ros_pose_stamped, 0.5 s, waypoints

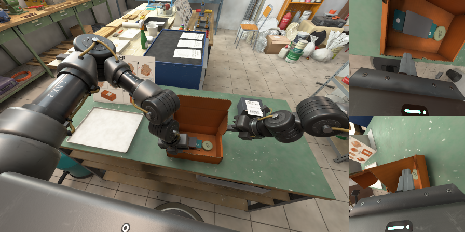R 495 -142 156, 40 51 -76, 4 -84 -55, 0. L 382 46 91, 15 -24 -96, 5 -97 25, 0. Base. Head 12 50. Camera 123 15 632, 63 13 -77, 21 -98 0
right_pose: {position: {x: 0.4945, y: -0.1417, z: 0.1560}, orientation: {x: -0.937, y: 0.040, z: -0.201, w: 0.283}}
right_gripper: {position: 0.0000}
left_pose: {position: {x: 0.3816, y: 0.0456, z: 0.0914}, orientation: {x: 0.989, y: 0.032, z: 0.070, w: 0.126}}
left_gripper: {position: 0.0000}
base: {forward: 0.0000, left: 0.0000, turn_left: 0.000}
head: {pan: 0.209, tilt: 0.874}

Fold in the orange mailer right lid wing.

right_pose: {position: {x: 0.5325, y: -0.0748, z: 0.1572}, orientation: {x: -0.938, y: 0.011, z: -0.330, w: 0.102}}
left_pose: {position: {x: 0.3831, y: 0.0448, z: 0.0824}, orientation: {x: 0.989, y: 0.033, z: 0.069, w: 0.127}}
left_gripper: {position: 0.0004}
base: {forward: -0.0001, left: 0.0000, turn_left: -0.001}
head: {pan: 0.216, tilt: 0.872}
